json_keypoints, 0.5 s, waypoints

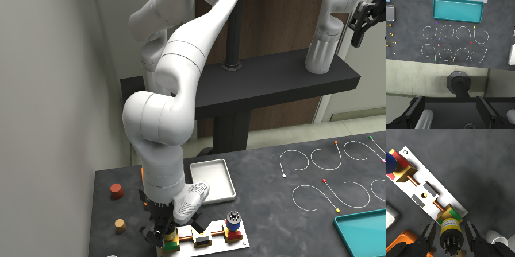R 654 -402 74, 5 -5 -100, 67 -74 7, 52. L 440 152 320, 0 0 -100, 0 -100 0, 85. Camera 974 -413 691, -69 16 -71, 25 97 -2
{"right": {"points": [647.8, -395.8, 193.8, 630.1, -375.0, 71.5, 677.9, -428.5, 76.6]}, "left": {"points": [440.3, 152.4, 440.2, 440.4, 99.6, 320.3, 440.5, 205.0, 320.1]}}

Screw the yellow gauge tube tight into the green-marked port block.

{"right": {"points": [653.2, -400.1, 194.2, 620.2, -391.9, 73.6, 689.3, -411.6, 74.8]}, "left": {"points": [440.6, 152.5, 440.1, 440.7, 99.7, 320.2, 440.8, 205.1, 320.1]}}
